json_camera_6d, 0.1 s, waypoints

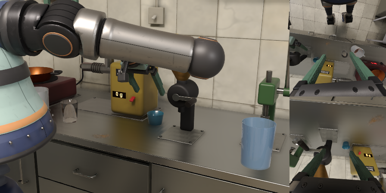R 13 -21 1116, 32 62 72, -87 -12 48, 80. L -259 -225 1118, 0 96 27, -97 -6 22, 80. Camera 459, 0 -96 -27
{"right": {"position": [0.013, -0.021, 1.116], "rotation": [-0.380, 0.780, -0.498, -0.869, -0.117, 0.481], "gripper": 0.080}, "left": {"position": [-0.259, -0.225, 1.118], "rotation": [-0.226, 0.262, -0.938, -0.974, -0.064, 0.217], "gripper": 0.080}}

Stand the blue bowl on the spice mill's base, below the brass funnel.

{"right": {"position": [0.001, -0.012, 1.138], "rotation": [-0.411, 0.800, -0.438, -0.831, -0.132, 0.540], "gripper": 0.080}, "left": {"position": [-0.260, -0.225, 1.118], "rotation": [-0.226, 0.261, -0.939, -0.974, -0.064, 0.217], "gripper": 0.080}}
